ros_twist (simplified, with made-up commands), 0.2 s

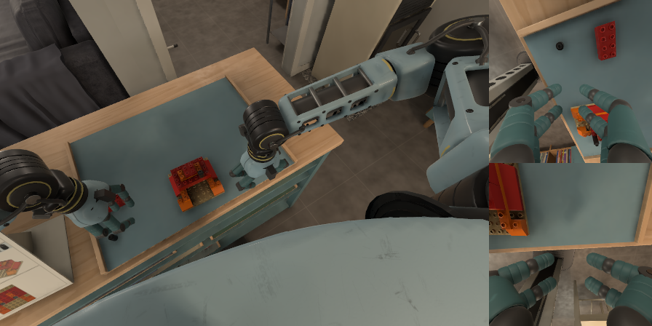R 319 -129 915, 0 0 -100, 17 -99 0, 38, tips 18 -27 112, 19 27 111, -19 27 111, -19 -27 112. L 322 205 945, -1 -14 -99, 100 -9 0, 24, tips 18 20 131, 19 -20 131, -19 -20 131, -19 20 131. Base. Head -19 63. Camera 113 -20 1446, 43 -15 -89, -33 -95 0

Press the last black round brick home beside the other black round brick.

right_twist: {linear: {x: 0.000, y: 0.002, z: 0.000}, angular: {x: 0.00, y: 0.00, z: 0.00}}
right_gripper: {position: 0.038}
right_thumb: {thumb_x: 0.000, thumb_y: 0.000, thumb_z: 0.000}
right_index: {index_x: 0.000, index_y: 0.000, index_z: 0.000}
right_middle: {middle_x: 0.000, middle_y: 0.000, middle_z: 0.000}
right_ring: {ring_x: 0.000, ring_y: 0.000, ring_z: 0.000}
left_twist: {linear: {x: -0.030, y: 0.126, z: -0.126}, angular: {x: 0.27, y: 0.03, z: 0.99}}
left_gripper: {position: 0.024}
left_thumb: {thumb_x: 0.000, thumb_y: 0.000, thumb_z: 0.000}
left_index: {index_x: 0.000, index_y: 0.000, index_z: 0.000}
left_middle: {middle_x: 0.000, middle_y: 0.000, middle_z: 0.000}
left_ring: {ring_x: 0.000, ring_y: 0.000, ring_z: 0.000}
cmd_vel: {linear: {x: 0.000, y: 0.000}, angular: {z: 0.00}}
head: {pan: 0.00, tilt: 0.00}
